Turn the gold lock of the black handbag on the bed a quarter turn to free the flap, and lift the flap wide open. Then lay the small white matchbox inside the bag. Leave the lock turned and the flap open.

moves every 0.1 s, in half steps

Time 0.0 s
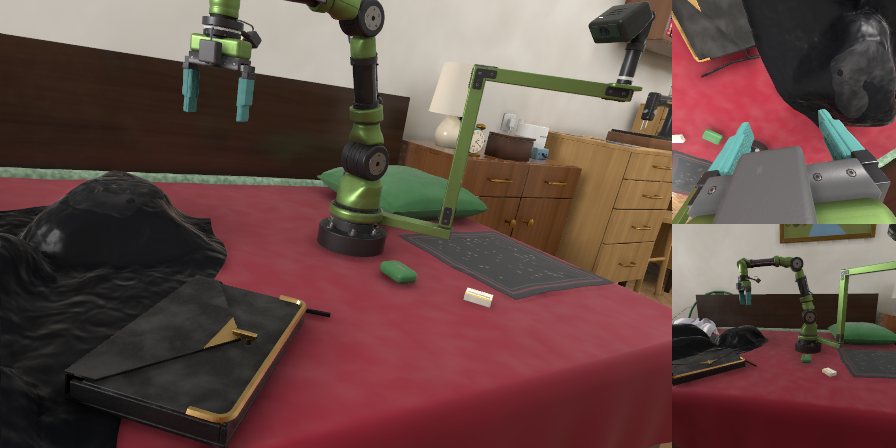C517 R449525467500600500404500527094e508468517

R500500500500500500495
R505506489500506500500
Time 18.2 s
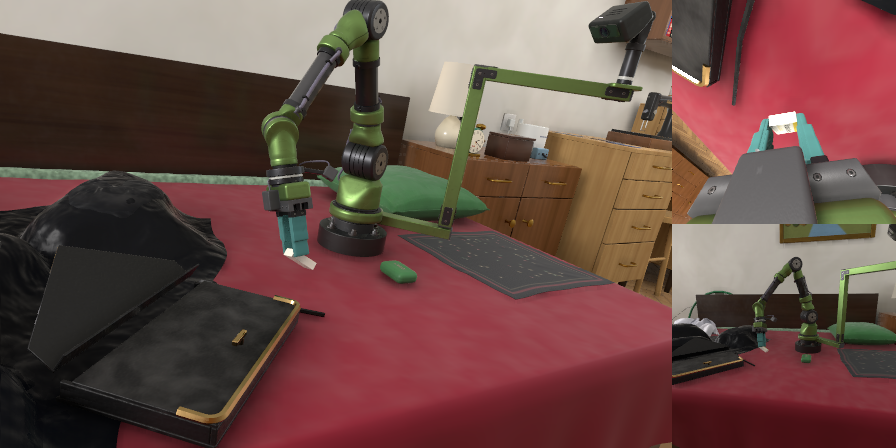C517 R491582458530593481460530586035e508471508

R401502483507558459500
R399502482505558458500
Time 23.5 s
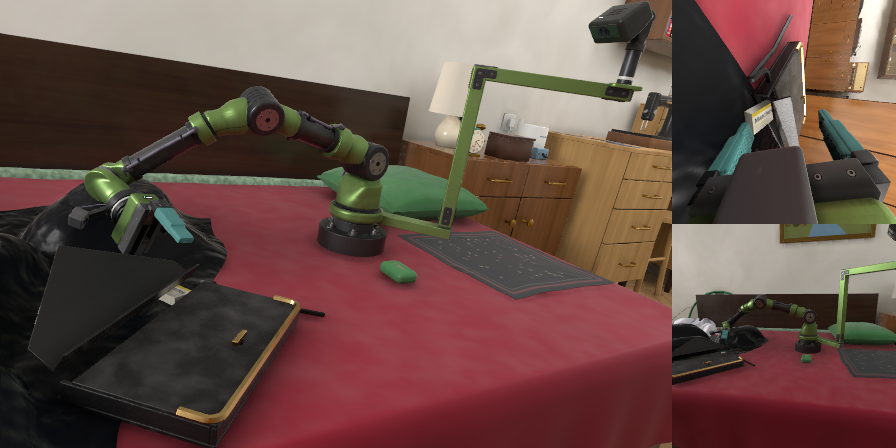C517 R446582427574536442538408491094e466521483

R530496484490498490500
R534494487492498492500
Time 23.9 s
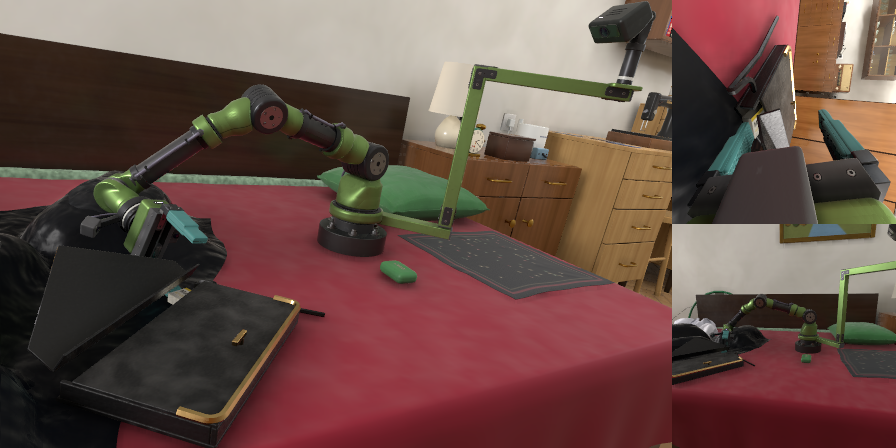C517 R453581424576528441532405497094e468520482

R530496492
R528500492498498498500
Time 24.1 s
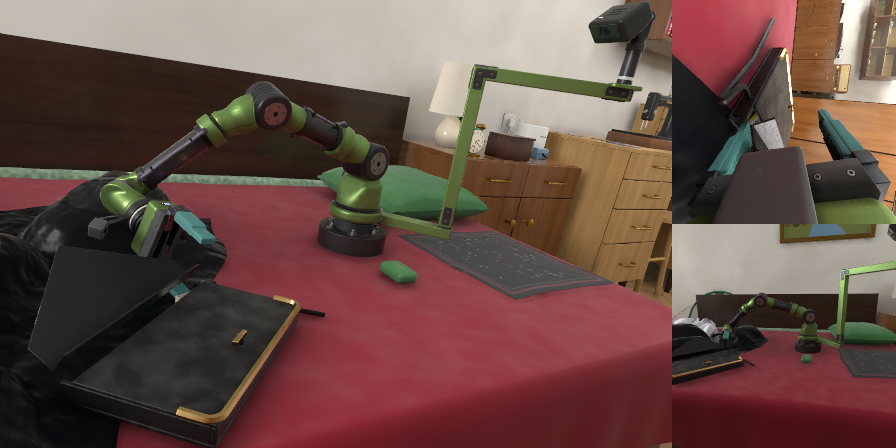C517 R457581423576527441531405498094e469518481

R528502494
R525502497
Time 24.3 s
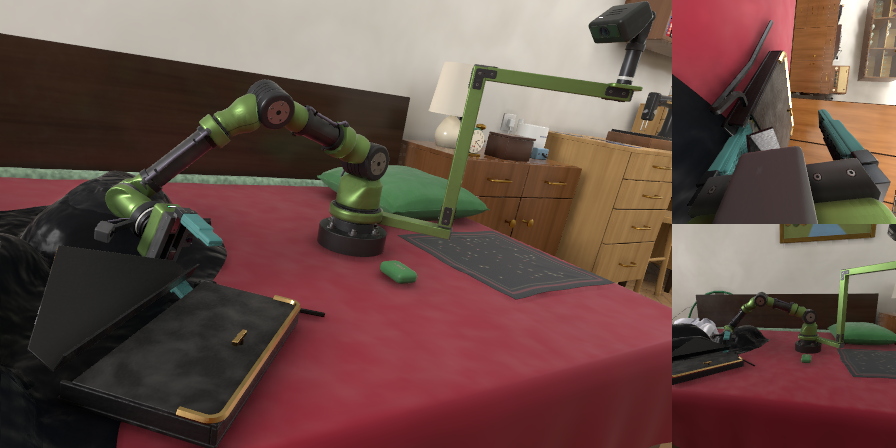C517 R460581422577526441531405498094e471517480

R515500497
hold
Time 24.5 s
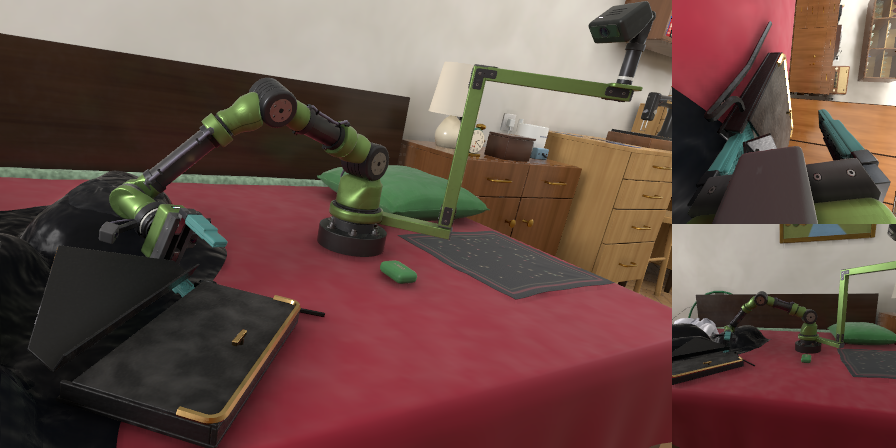C517 R461581422577526441531405498094e472516480

hold
hold
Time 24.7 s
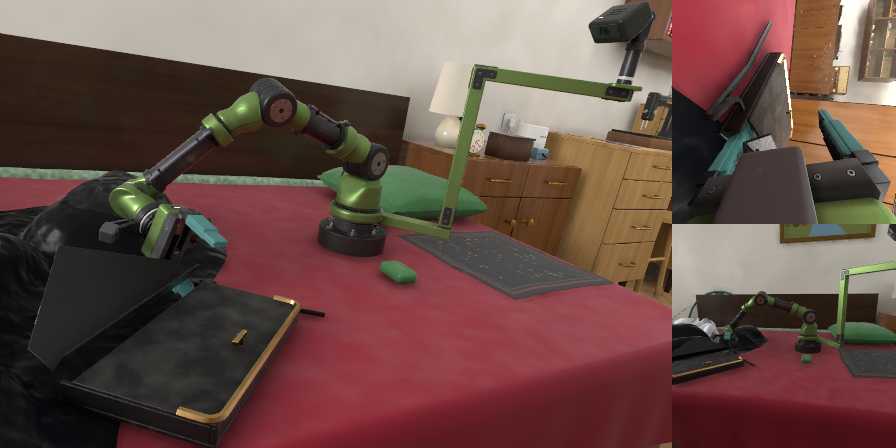C517 R461581422577526441531405498094e472516480

R483500511502504502500
R468500524505508505500
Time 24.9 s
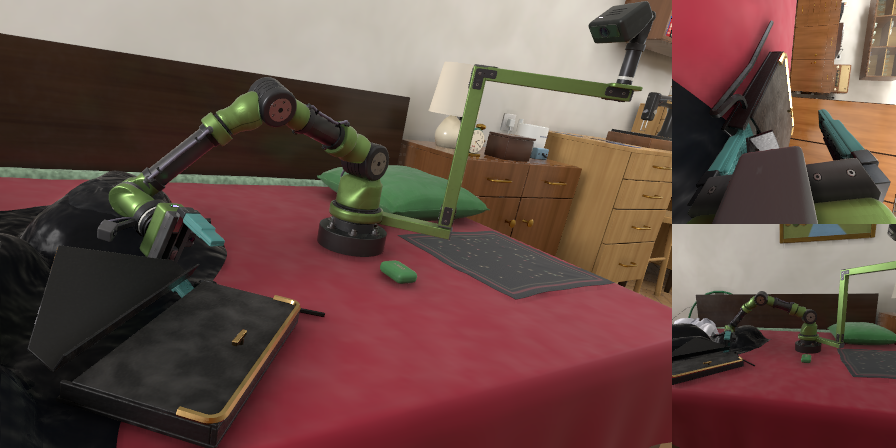C517 R459581424575528440532405497094e471516480

R455498535510512510500
R450496542515512518500
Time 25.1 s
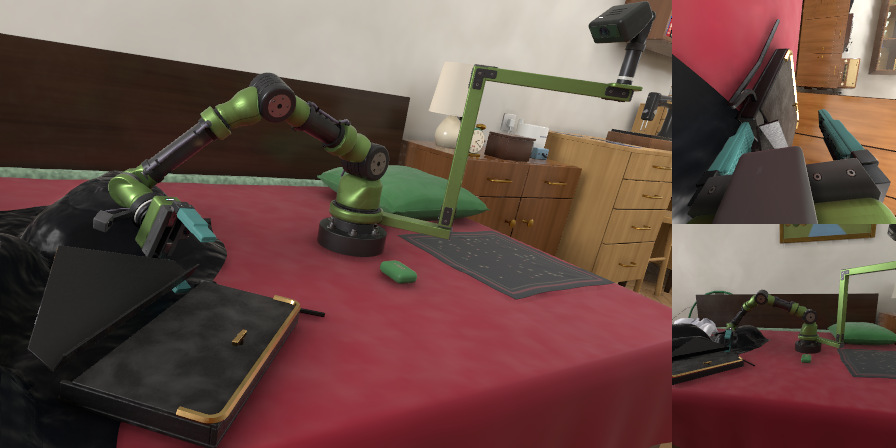C517 R454581428571534438536407491094e471514482

R449484554516512520500e512464513
R456472560517510518500
